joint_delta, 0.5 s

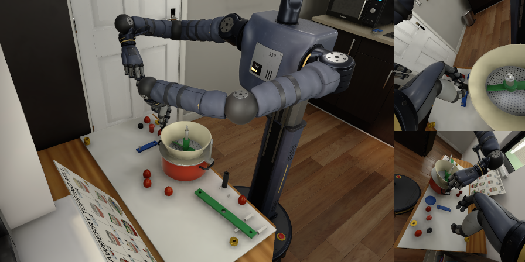R joints 31 72 -18 101 109 -87 -57, 440 -365 268, 0 0 -100, 22 98 0, 42, tips 15 19 124, 23 76 125, 6 76 125, -10 40 65, -21 39 59. L joints 80 -8 -92 60 118 -74 -79, 436 -175 175, 1 -1 -100, 76 65 0, 18, tips 15 -29 125, 24 -61 125, 6 -62 125, -10 -43 56, -22 -42 51. Torso joints 781. Camera 925 634 827, -51 -63 -59, -80 59 6

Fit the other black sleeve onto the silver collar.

R495443461442366624630505t500497500i500502500m500502501r500500501l500500501 L542508513522526483526526t500511499i500485500m500486500r500503508l500502507
